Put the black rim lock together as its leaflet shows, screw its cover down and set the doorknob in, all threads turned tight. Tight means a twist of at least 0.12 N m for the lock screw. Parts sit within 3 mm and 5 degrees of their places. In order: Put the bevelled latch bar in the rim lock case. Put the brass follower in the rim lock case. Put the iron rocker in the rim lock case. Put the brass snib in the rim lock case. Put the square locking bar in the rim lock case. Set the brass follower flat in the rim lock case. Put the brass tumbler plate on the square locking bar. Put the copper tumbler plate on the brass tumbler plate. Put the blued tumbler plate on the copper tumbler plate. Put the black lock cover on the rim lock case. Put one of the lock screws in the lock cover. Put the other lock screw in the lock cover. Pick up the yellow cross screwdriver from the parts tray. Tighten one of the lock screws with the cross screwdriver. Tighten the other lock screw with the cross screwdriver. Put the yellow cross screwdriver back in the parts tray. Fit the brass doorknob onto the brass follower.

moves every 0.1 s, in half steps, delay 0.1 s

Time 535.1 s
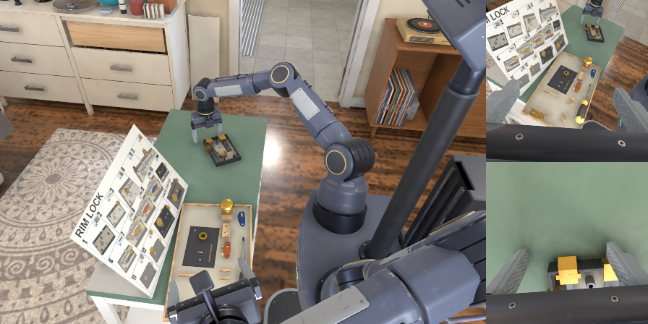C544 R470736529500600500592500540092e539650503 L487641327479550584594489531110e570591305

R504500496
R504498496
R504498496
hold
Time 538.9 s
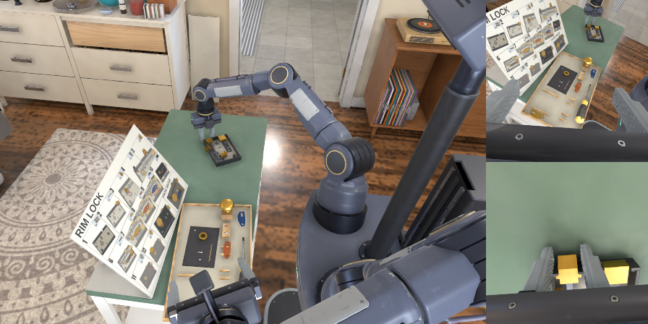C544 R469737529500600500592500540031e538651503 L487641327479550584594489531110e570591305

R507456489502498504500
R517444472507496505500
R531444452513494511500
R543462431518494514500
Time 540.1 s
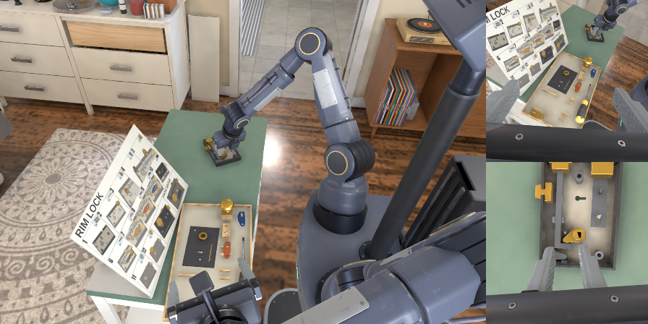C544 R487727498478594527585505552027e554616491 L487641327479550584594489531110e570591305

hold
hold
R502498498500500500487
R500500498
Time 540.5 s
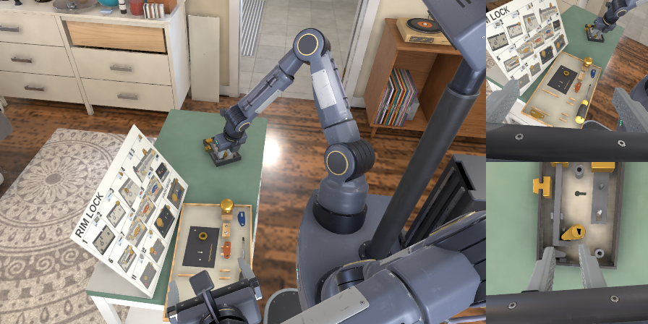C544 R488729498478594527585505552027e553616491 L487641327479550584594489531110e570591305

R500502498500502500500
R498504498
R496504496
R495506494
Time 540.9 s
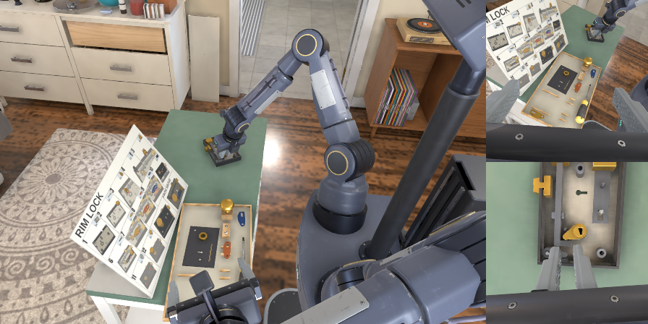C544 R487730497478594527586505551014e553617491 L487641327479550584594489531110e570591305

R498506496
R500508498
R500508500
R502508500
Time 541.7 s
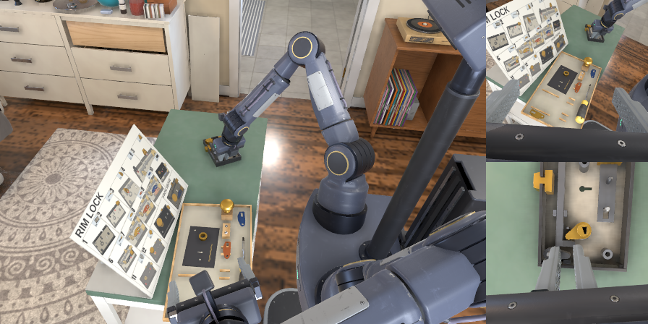C544 R486733497479594527586505551014e550619492 L487641327479550584594489531110e570591305

hold
R500500500
R500500500500496500500
R500498500500490500500
R500498502500486500500
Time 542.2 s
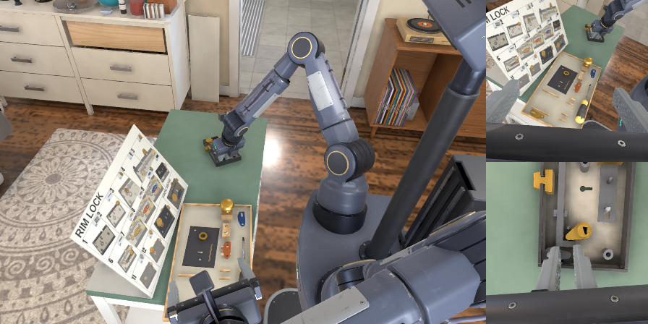C544 R486733497478594527585505552014e550619492 L487641327479550584594489531110e570591305

R500498504500482500500
R498500504500478500500
R498500502500476502500
R498500502500476502500
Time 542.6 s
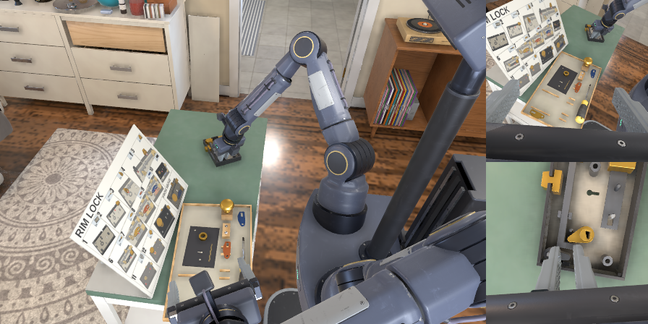C544 R486733497475594524578505562014e552619493 L487641327479550584594489531110e570591305

R500500504500480500500
R500500504500486500500
R500500502
hold
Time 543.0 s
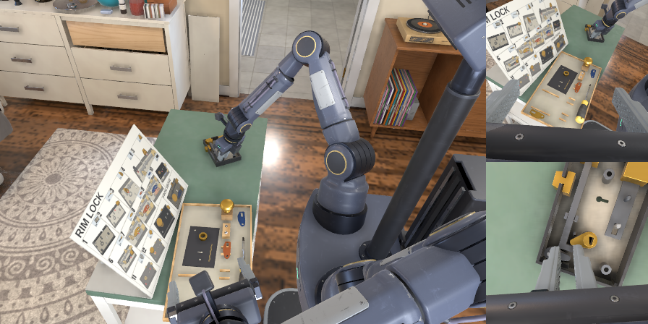C544 R485733498472594520569505573015e554619494 L487641327479550584594489531110e570591305

hold
hold
R500500502
hold
R498500502
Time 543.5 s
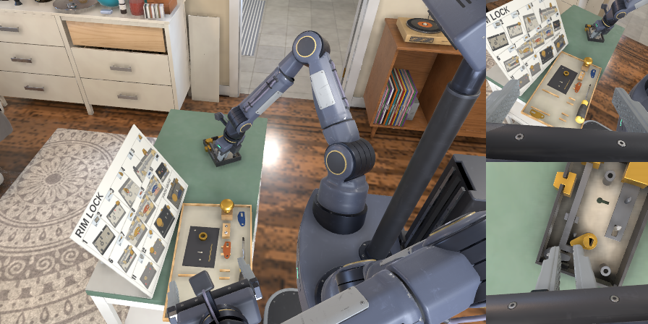C544 R485733498471594520568505573015e554619494 L487641327479550584594489531110e570591305

hold
hold
hold
R502496500
R502494500502500500486
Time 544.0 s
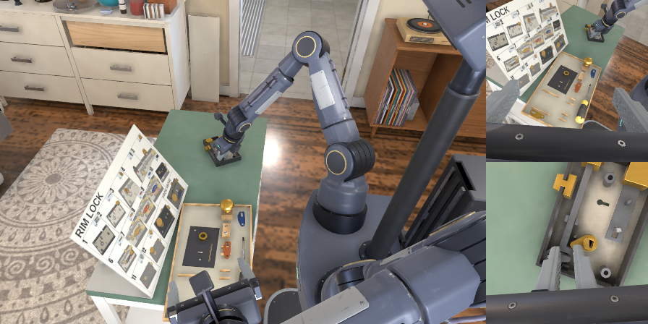C544 R485733498471594520568505573014e554620494 L487641327479550584594489531110e570591305

R504492500511500505500e499492492
R508492499519502512500
R512494497524504515500
R510496497522504514500
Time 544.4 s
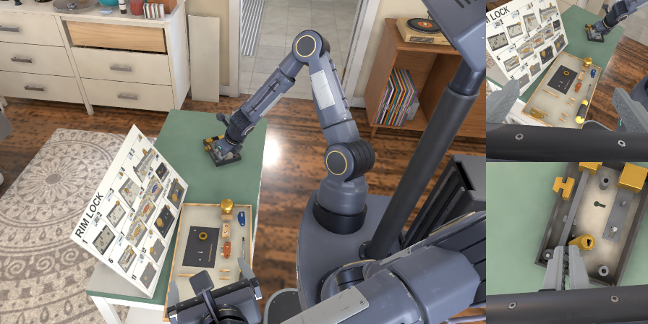C544 R486732498467590528569502573000e553618492 L487641327479550584594489531110e570591305

R506500497513502509500
R502504500
R502504500502500502500
R502502500
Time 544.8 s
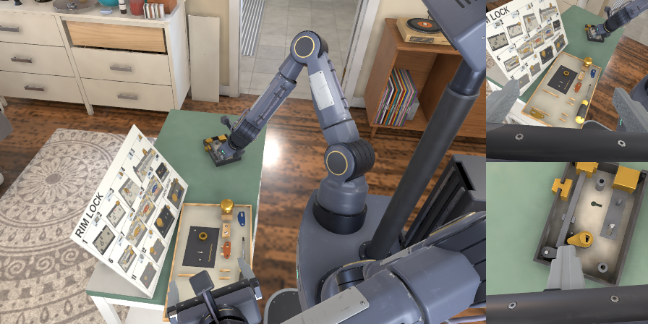C544 R487732498463586536569500572000e552619493 L487641327479550584594489531110e570591305

hold
R502500500
R500500500
hold
R500498502
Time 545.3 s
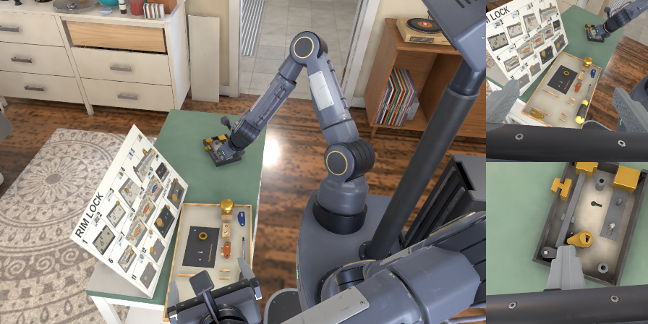C544 R486733498463586536569500572000e552619493 L487641327479550584594489531110e570591305

R500498502
hold
hold
hold
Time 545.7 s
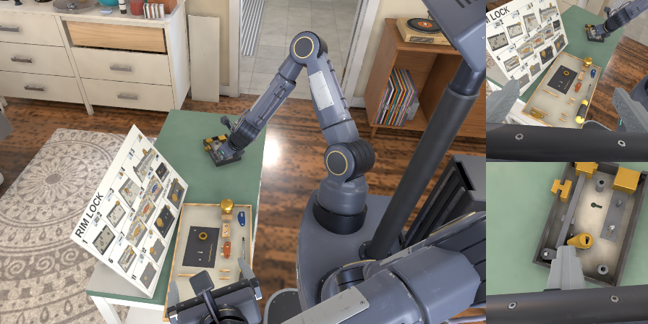C544 R486733498463586536569500572000e552619493 L487641327479550584594489531110e570591305

R500500500
hold
hold
R500500502
hold
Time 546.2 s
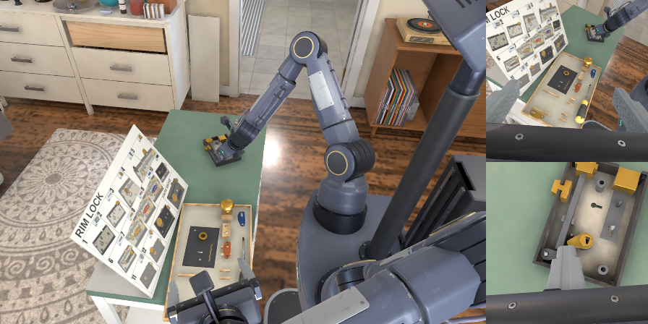C544 R486733498463586536569500572000e552619493 L487641327479550584594489531110e570591305

R498500502
hold
hold
hold
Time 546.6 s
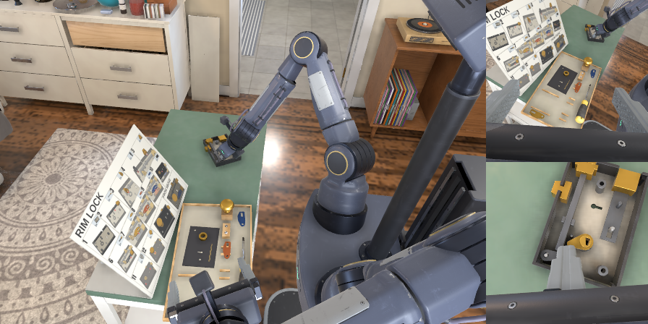C544 R486733498463586536569500572000e552619493 L487641327479550584594489531110e570591305

R502498500
R502492498
R502478498
R501462494496504502500
R495456474483526510500
R486458449468550520522
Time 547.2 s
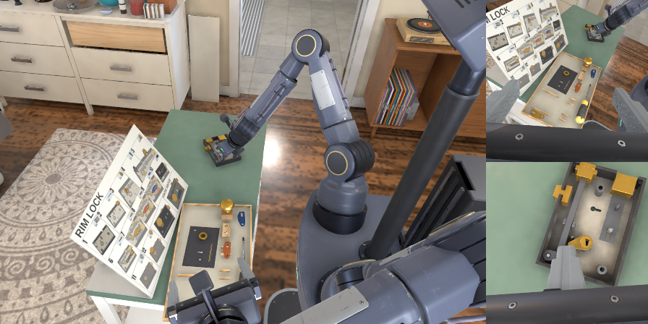C544 R486729498463586536570501571000e553616491 L487641327479550584594489531110e570591305

R478466426455572527500
R477478418449584530500
R474486410445592528500e482508500
R474492412444592524500e476514503
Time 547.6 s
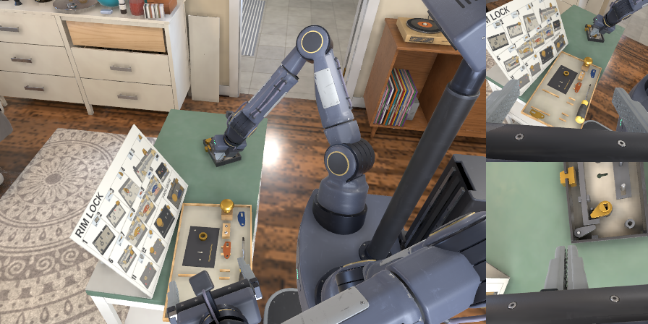C544 R482722485462588528591530529009e554613487 L487641327479550584594489531110e570591305

R474496412444592522500e470516501
R474498412444594520500e466516498
R474502412443594516500e461520496
R474506412445594514500e457522495
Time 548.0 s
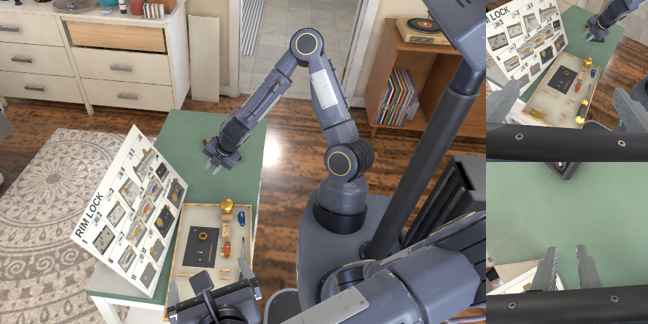C544 R476721467462591517579541455022e548616488 L487641327479550584594489531110e570591305

R474512412445596510500e451526493
R474516412445594508500e449530492
R480522430454578505500
R486526445464560504500
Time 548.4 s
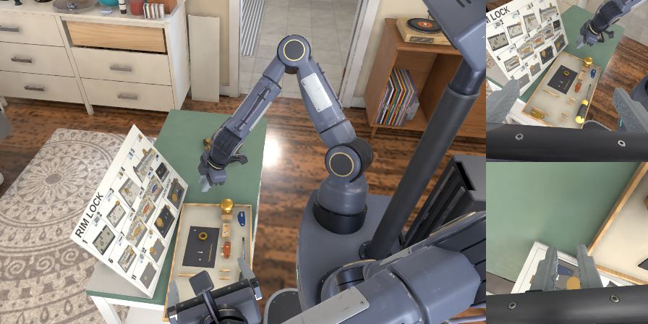C544 R470723449463593506527517405022e538621486 L487641327479550584594489531110e570591305

R492526469478534502500
R498522486490514501500
R500512496498504500500
hold
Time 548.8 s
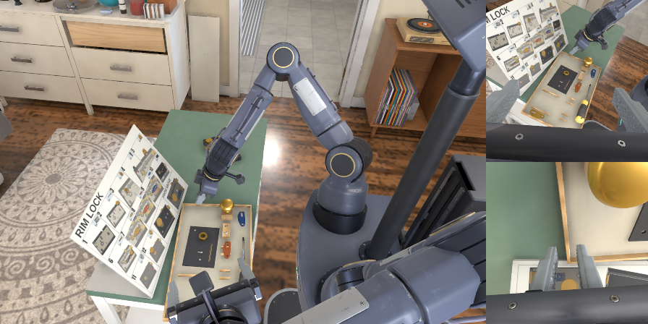C544 R468729441462593501498500400022e532625485 L487641327479550584594489531110e570591305

R502498502500500500500
hold
R502500502
R502510500
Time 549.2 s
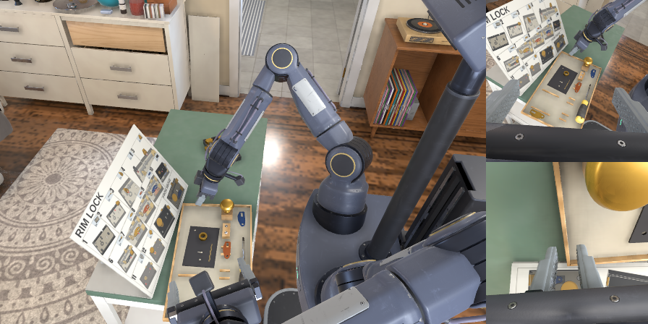C544 R468729441462593501498500400022e532626485 L487641326479550584594489531110e570591305

R502520502
R502522502
R502518502
R502514500
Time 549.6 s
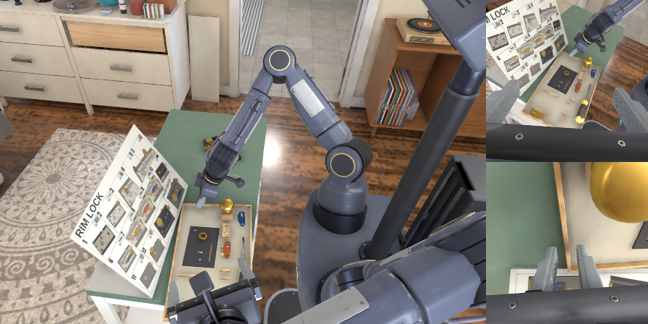C544 R468733441462593501498500400022e530628485 L487641326479550584594489531110e570591305

R500508500
hold
hold
R502500500500500500478
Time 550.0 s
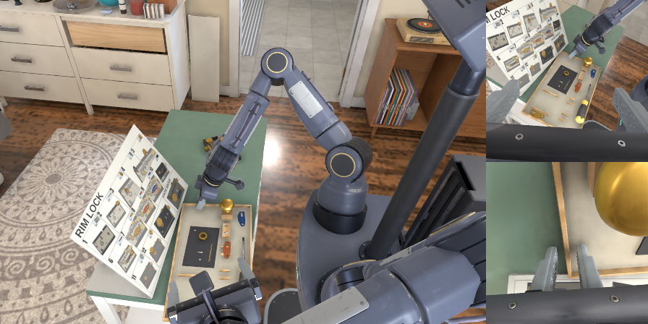C544 R468735441462593501498500400022e529629485 L487641327479550584594489531110e570591305

hold
hold
hold
hold
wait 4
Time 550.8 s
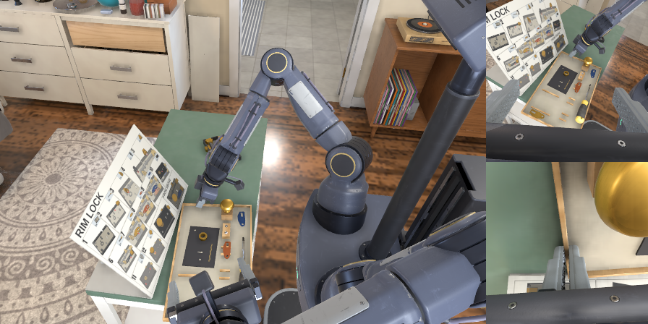C544 R468735441463593501498500400005e529629485 L487641327479550584594489531110e570591305

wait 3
R504498504
R505498508500502500500
R508498515
R509498523500504500500
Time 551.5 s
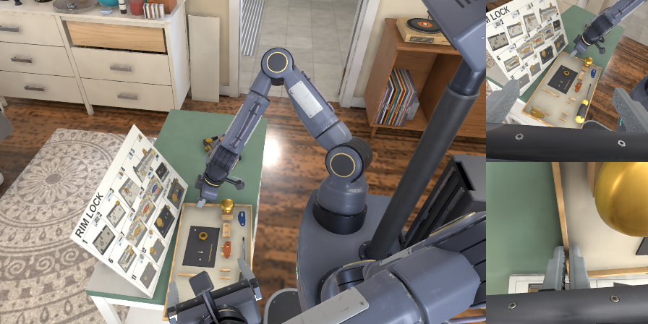C544 R468735442463593501497500400005e529629485 L487641326479550584594489531110e570591305

R510498531500506500500
R512498535500506500500
R514498539502506500500
R514498539502506500500e522496516
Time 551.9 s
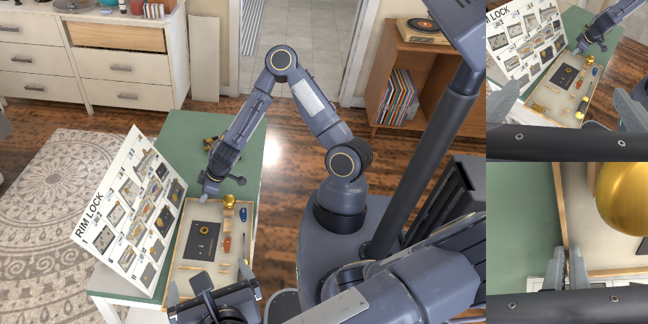C544 R470735448463593502493499400005e532628487 L487641326479550584594489531110e570591305

R512498537502506500500
R512498535500508500500
R512498533
R511498525500506500500
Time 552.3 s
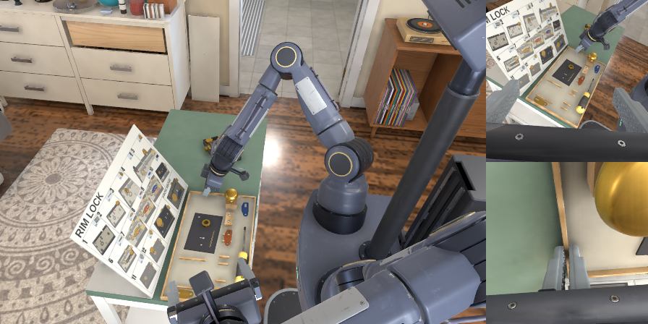C544 R472735455463593504489500401005e537627490 L487641327479550584594489531110e570591305

R506498517
R503498512
R503498508
hold
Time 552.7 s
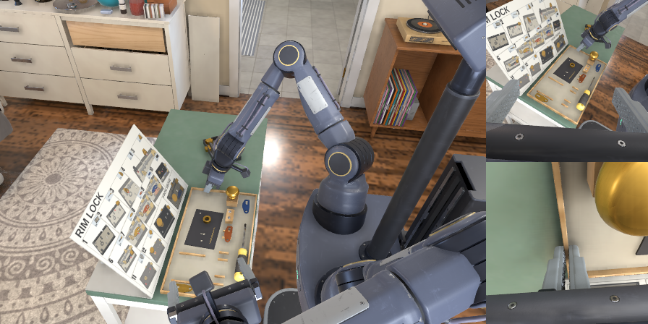C544 R473735458463593504487499401005e539626491 L487641326479550584594489531110e570591305

hold
R502498500500500500511
hold
hold
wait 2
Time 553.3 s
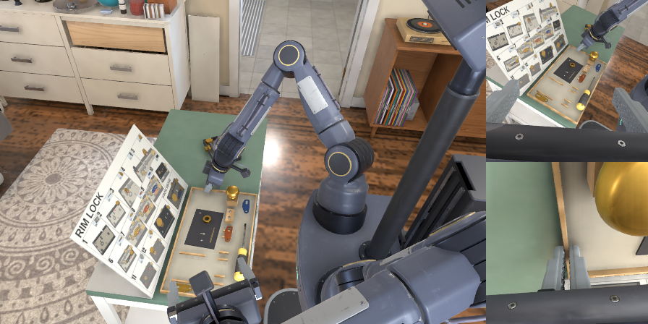C544 R473735458463593504487500401013e539626491 L487641327479550584594489531110e570591305

R502498500
R502490500
R502474500
R500456484498508500500
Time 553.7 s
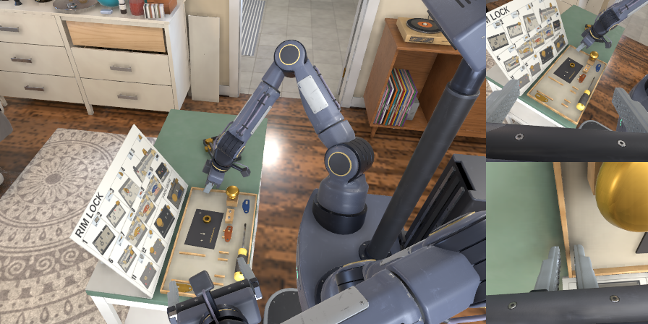C544 R473734458463593504487500401016e539626491 L487641327479550584594489531110e570591305

R497444458494520497500
R491446424487534493540
R487456399483546490540e458494463
R486466379479556488540e438506453
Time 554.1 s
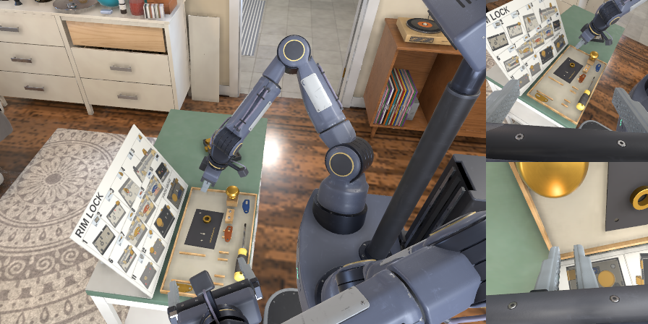C544 R472723448466594505470494405016e540620486 L487641327479550584594489531110e570591305

R488474373478560486540e431510443
R486482373480560486532e428514432
R486488373485560488500e427518426
R485492371485562488500e428522418
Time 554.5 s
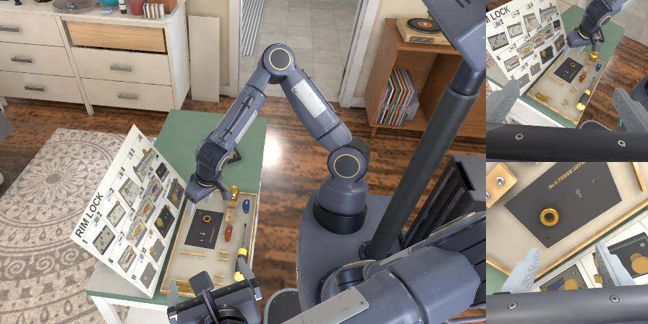C544 R469719422477597503433487427069e526622475 L487641327479550584594489531110e570591305

R486494375487562487500e434524413
R486498375488564485500e439528406
R486502375488562487500e445532402
R485508371490562487500e452536395
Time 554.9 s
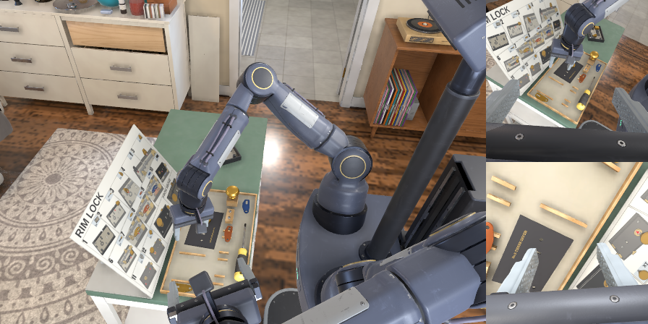C544 R465718396489599502407490465069e513626457 L487641326479550584594489531110e570591305

R486514375492562487500e457542390
R489522388495556489500e467546399
R493530416497542492500
R495532452498526496500
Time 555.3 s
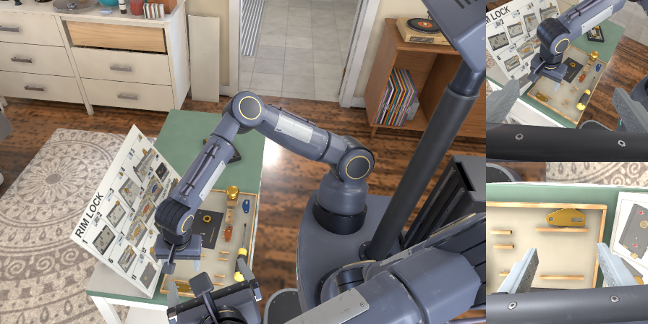C544 R462722372498600501400498505069e504635435 L487641326479550584594489531110e570591305

R498528480
R500518498
hold
R502502502500500500500
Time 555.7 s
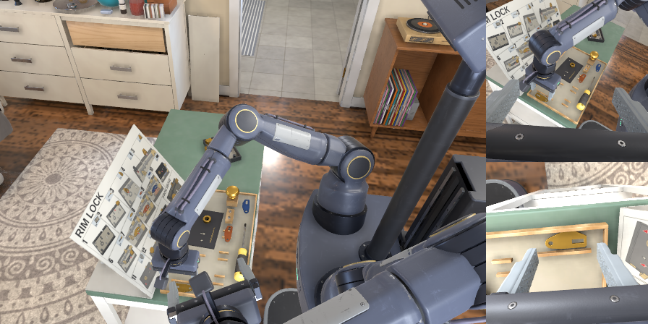C544 R462727367500600500401500513069e502640429 L487641326479550584594489531110e570591305

R502498502
hold
R502504502
R504514502
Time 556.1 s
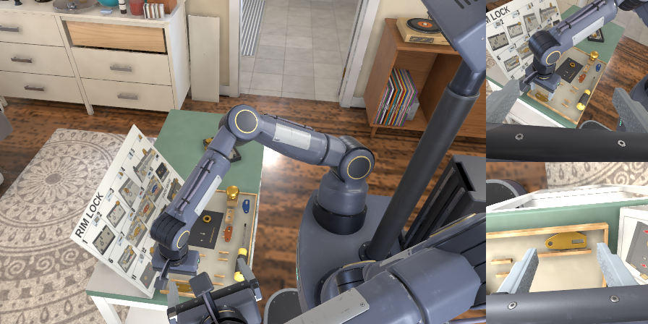C544 R462727367500600500401500513069e501640429 L487641326479550584594489531110e570591305

R504524504
R504528504
R502528502
R502524500
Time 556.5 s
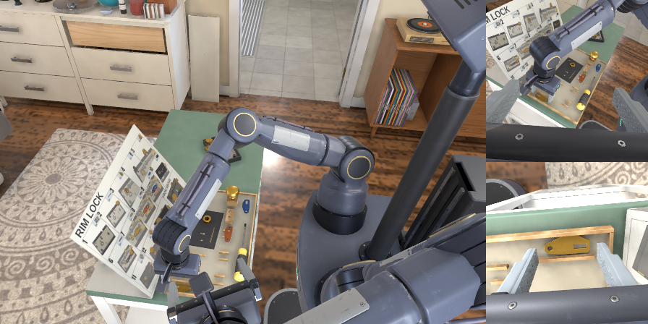C544 R462732368500600500401500513069e501641428 L487641326479550584594489531110e570591305

R502516502
R502510502
R502506502
hold
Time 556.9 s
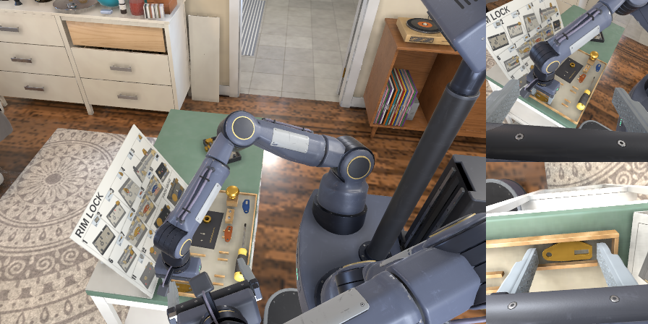C544 R462736367500600500401500513069e500643427 L487641326479550584594489531110e570591305

hold
R502498502500500500460
R502498502500500500460
R502498502500500500460
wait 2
R502498502500500500460
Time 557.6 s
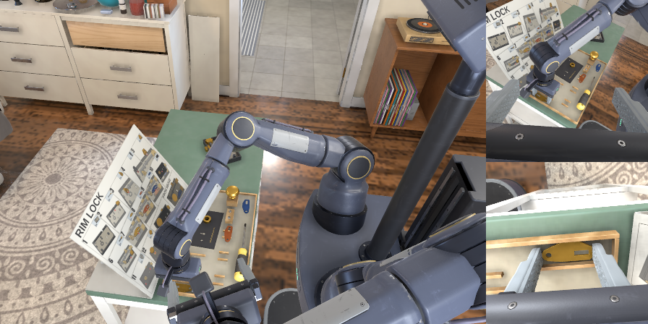C544 R462736368500600500401500513058e500644427 L487641326479550584594489531110e570591305

R502498502500500500490
R502498502500500500490
R502496502500500500490
R502488502
R502484500
hold
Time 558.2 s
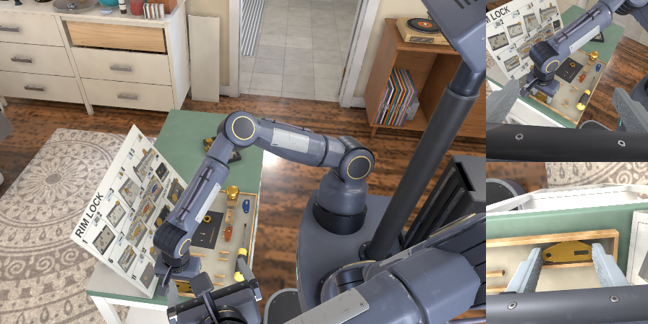C544 R462735368500600500401500513058e500643427 L487641326479550584594489531110e570591305

hold
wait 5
R502498504
hold
hold
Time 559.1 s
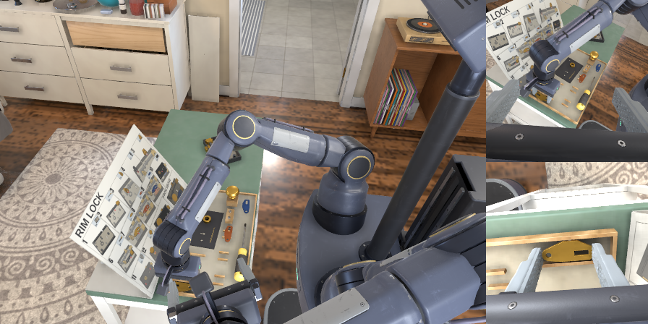C544 R462734367500600500401500513058e500643427 L487641326479550584594489531110e570591305

hold
R502486502e501498510
R503472508498502500500
R508462533500506502500
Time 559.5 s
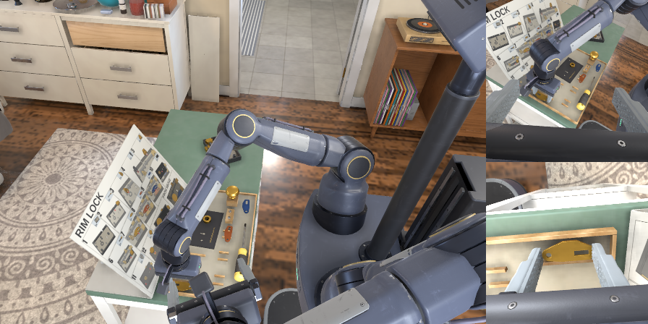C544 R462733368500600500401500513058e500642428 L487641326479550584594489531110e570591305

R513462561502512500500
R519464595502518500500e523454576
R521470618502524500500e531454593
R524478628502524502500e539454594
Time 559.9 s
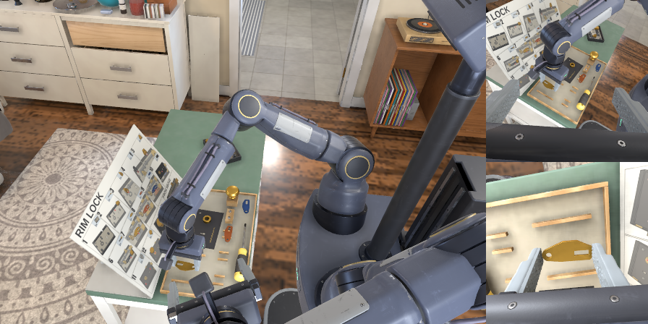C544 R465726382500600501403499523058e504635438 L487641326479550584594489531110e570591305

R525482630502524502500e546456589
R525484630502526500500e552460585
R525488630502526500500e555464578
R527490632502526500500e559468574
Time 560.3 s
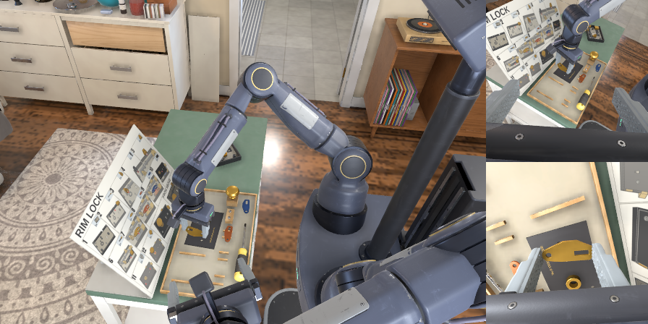C544 R469722408499600502408498540058e513625457 L487641326479550584594489531110e570591305

R527492630502526502500e560472568
R525494630502526502500e561476562
R525496632502524502500e561478556
R524496628502524502500e558482550
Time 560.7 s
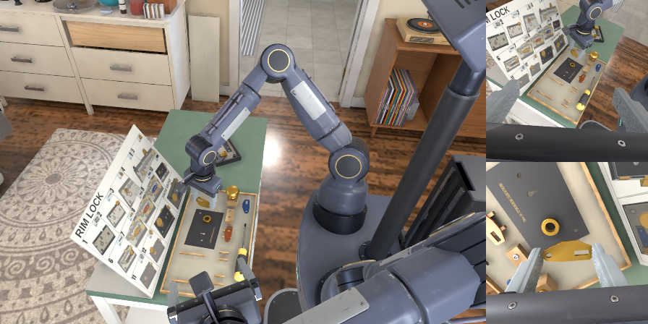C544 R474721435498600503417497556058e526619471 L487641326479550584594489531110e570591305

R525496630502526502500e559484546
R525500630502526502500e557488540
R524500628502524502500e552492534
R525502630502524502500e548496533
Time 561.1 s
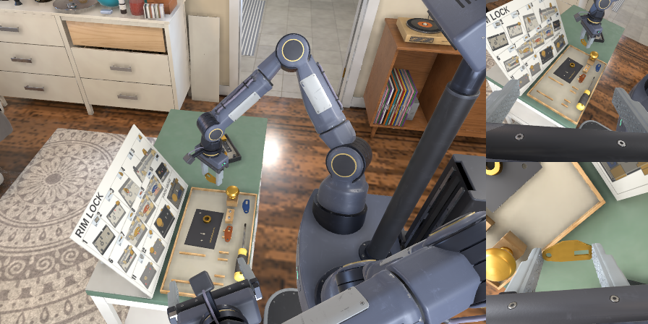C544 R479721461498600505429495570058e538616481 L487641327479550584594489531110e570591305

R525502630502526502500e544500531
R525506630502526504500e538504530
R524506626502526504500e533508528
R525510630502526504500e528516531
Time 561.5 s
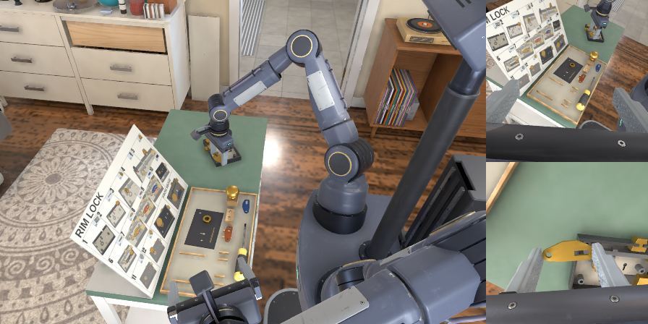C544 R484722488497600507442493581058e547616487 L487641327479550584594489531110e570591305

R524514626502524502500e521522530
R522518610502522502500e513524527
R518520587502518502500e509524523
R513522559502512502500
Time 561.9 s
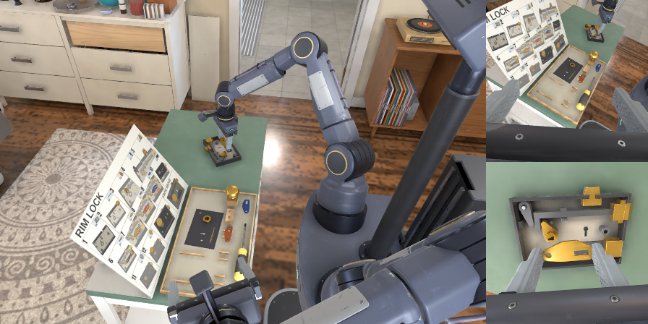C544 R488725512497600508457491590058e552620493 L487641327479550584594489531110e570591305

R508524533
R503520512500502502500
R500512502
R502506498
